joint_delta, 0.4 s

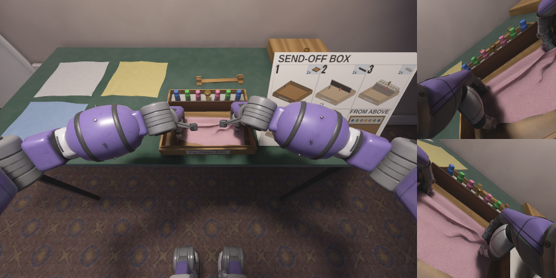R joints 73 39 -72 108 20 -72 67, 520 -99 812, 4 0 -100, 100 5 4, 14, tips 15 33 124, 21 62 125, 4 62 126, -12 62 121. L joints 76 40 -77 109 20 -73 74, 508 105 803, 2 0 -100, -100 0 -2, 59, tips 15 -9 124, 21 -81 125, 4 -83 125, -12 -77 122. Torso joints 429. Base. Head 0 58. Camera 156 0 1296, 53 0 -85, 0 -100 0

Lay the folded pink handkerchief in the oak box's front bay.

R501499500491495516491502t500499500i500501500m500500500r500501500 L499500499498497502501498t500499500i500500500m500500500r500500500 B500500500
